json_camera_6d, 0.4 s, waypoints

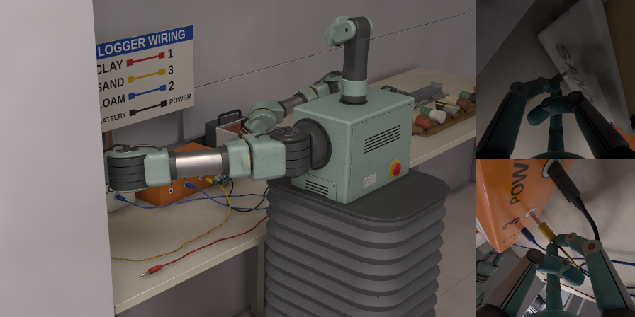R -67 67 2328, -59 80 8, 74 58 -35, 13, tips 0 28 100, 10 2 145, -6 -2 142. L -490 167 2055, -20 71 67, -45 -67 59, 11, tips 0 -28 102, 3 0 140, -8 -4 142. Base. Camera 1821, 0 -93 -37
{"right": {"position": [-0.067, 0.067, 2.328], "rotation": [0.328, 0.148, 0.933, 0.739, 0.575, -0.350], "gripper": 0.013, "thumb": [0.000, 0.028, 0.100], "index": [0.010, 0.002, 0.145], "middle": [-0.006, -0.002, 0.142]}, "left": {"position": [-0.490, 0.167, 2.055], "rotation": [-0.872, 0.183, -0.454, -0.448, -0.675, 0.587], "gripper": 0.011, "thumb": [0.000, -0.028, 0.102], "index": [0.003, 0.000, 0.140], "middle": [-0.008, -0.004, 0.142]}, "base": [0.000, 0.000, 0.000]}

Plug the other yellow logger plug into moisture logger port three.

{"right": {"position": [-0.067, 0.067, 2.329], "rotation": [0.328, 0.147, 0.933, 0.739, 0.575, -0.351], "gripper": 0.000, "thumb": [0.000, 0.028, 0.100], "index": [0.003, 0.002, 0.142], "middle": [0.001, -0.003, 0.138]}, "left": {"position": [-0.490, 0.168, 2.054], "rotation": [-0.871, 0.184, -0.455, -0.449, -0.672, 0.589], "gripper": 0.000, "thumb": [0.000, -0.028, 0.099], "index": [0.002, -0.001, 0.139], "middle": [-0.002, 0.002, 0.136]}, "base": [0.000, 0.000, 0.001]}
